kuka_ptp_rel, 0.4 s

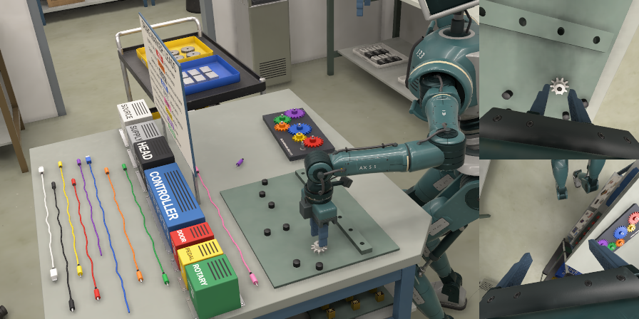R joints 157 42 -120 98 -42 104 -131, 355 -218 351, 0 0 -100, 0 100 0, 110. L joints 85 104 -87 80 91 -88 17, 263 675 47, 0 0 -100, -65 76 0, 36. Torso joints 331. Base. Camera -63 1774 986, 37 -77 -52, -92 -38 -8

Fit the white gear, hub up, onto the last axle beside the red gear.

R: PTP_REL {A1 0.09, A2 0.01, A3 -0.12, A4 0.06, A5 0.03, A6 -0.07, A7 -0.04}
L: PTP_REL {A1 2.53, A2 -0.17, A3 -5.11, A4 -0.26, A5 -0.11, A6 2.73, A7 -0.17}
